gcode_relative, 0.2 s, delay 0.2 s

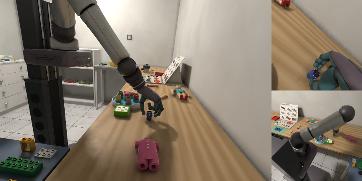R 570 -138 836, 0 0 -100, 99 12 0, 38, tips 15 20 124, 24 73 125, 6 73 125, -10 40 66, -22 39 60. Base. Camera 598 -725 1116, -16 94 -29, 98 18 6

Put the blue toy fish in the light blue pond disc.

G91 G1 X0.0 Y0.0 Z0.0 A0.0 B0.0 C0.0 S24.6
M100 (thumb) 0.1 1.7 0.0
M100 (index) 0.0 -3.0 0.0
M100 (middle) -0.1 -4.7 0.0
